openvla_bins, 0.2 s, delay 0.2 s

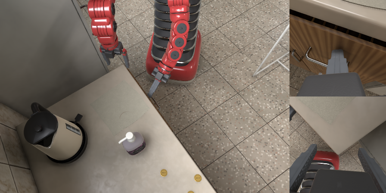R -121 -149 979, 10 43 90, -97 -16 18, 80. L 25 -8 1065, -45 81 37, -83 -53 17, 0. Camera 1054, -10 -43 -90

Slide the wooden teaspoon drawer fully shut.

128 128 128 128 128 128 255 123 131 127 127 127 127 0
